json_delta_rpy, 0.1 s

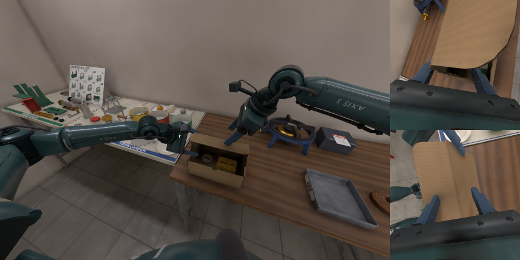R 472 -22 221, 14 43 -89, 99 -14 9, 66. L 500 96 126, 45 -66 -61, -77 6 -63, 72. Base. Head 13 37. Camera 113 19 491, 78 17 -60, 22 -98 0

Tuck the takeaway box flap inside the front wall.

{"right": {"position": {"x": 0.4, "y": 0.1, "z": -11.0}, "rotation": {"roll": -1.2, "pitch": 0.0, "yaw": -0.2}, "grip": 0.51}, "left": {"grip": 0.62}}
